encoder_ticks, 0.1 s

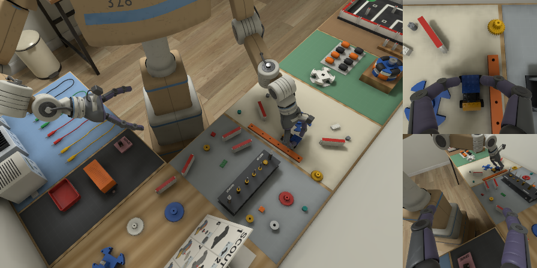R joints 38 45 -42 106 -72 16 136, 304 -117 239, -15 82 -55, 98 8 -16, 126, tips 0 -74 146, 0 74 147. L joints 11 10 -2 76 13 -61 112, 467 412 22, 42 26 -87, 54 -84 1, 33, tips 0 26 130, 0 -24 130. Torso joints 634. Base. Camera 842 11 865, -52 7 -85, 26 96 -8
2485,2559,1573,3257,1223,2227,3592,126,0,-74,146,0,74,147,2169,2158,2027,2916,2196,1357,3322,33,0,26,130,0,-24,130,634,0,0,2048

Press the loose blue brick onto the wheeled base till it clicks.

2485,2559,1573,3257,1223,2227,3592,126,0,-74,146,0,74,147,2165,2172,2014,2944,2185,1331,3347,35,0,25,130,0,-25,130,634,0,0,2048
